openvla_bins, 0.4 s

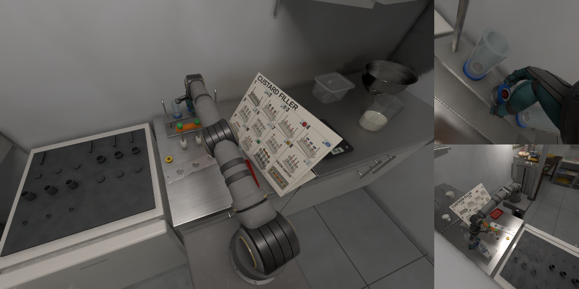R -123 -166 908, 5 70 71, -34 -66 67, 57, tips 13 5 105, 20 74 105, 6 74 105. Base. Head -19 52. Camera 691, 0 -62 -78

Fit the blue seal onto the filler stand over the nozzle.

128 127 126 126 122 135 179 128 128 128 128 128 128 128 128 128 128 128 128 128 128
